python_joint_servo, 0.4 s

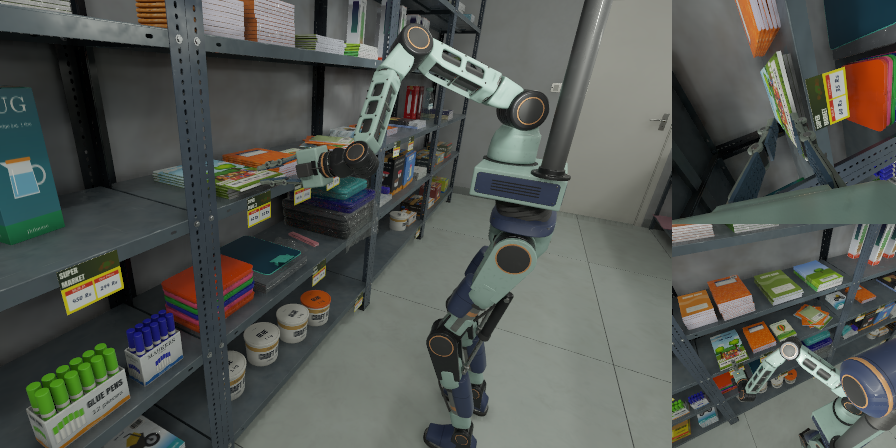R joints -30 64 37 96 47 -80 49, 576 446 1002, 96 6 -28, -28 0 -96, 24. Torso joints 422. Base. Camera -66 1200 1263, 45 -81 -38, -86 -51 5
arm.servo_j([-0.519, 1.110, 0.653, 1.683, 0.819, -1.398, 0.861])
arm.gripper.move(0.024)
torso.move(0.422)
base.move(0.000, 0.000, 0.000)

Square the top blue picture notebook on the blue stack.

arm.servo_j([-0.504, 1.135, 0.633, 1.584, 0.809, -1.326, 0.814])
